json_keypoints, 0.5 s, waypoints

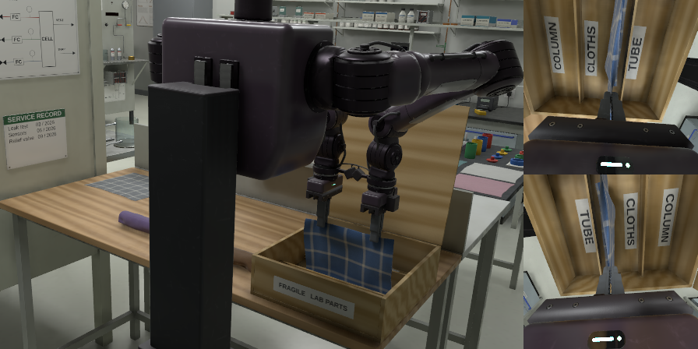R 411 -139 1029, -1 0 -100, 100 1 -1, 2. L 411 11 1029, 0 0 -100, -100 -1 0, 2. Base. Camera -807 -641 1544, 79 55 -28, 58 -81 4
{"right": {"points": [411.9, -139.5, 1149.0, 400.0, -139.5, 1029.1, 422.1, -139.4, 1029.0]}, "left": {"points": [411.1, 11.3, 1149.3, 399.7, 11.0, 1029.4, 421.8, 11.2, 1029.3]}, "base": [0.0, 0.0, 0.000]}

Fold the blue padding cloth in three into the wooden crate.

{"right": {"points": [437.1, -138.9, 1124.0, 426.3, -139.0, 1004.1, 446.7, -138.9, 1004.0]}, "left": {"points": [436.9, 11.2, 1124.1, 425.6, 10.8, 1004.2, 447.6, 11.0, 1004.1]}}
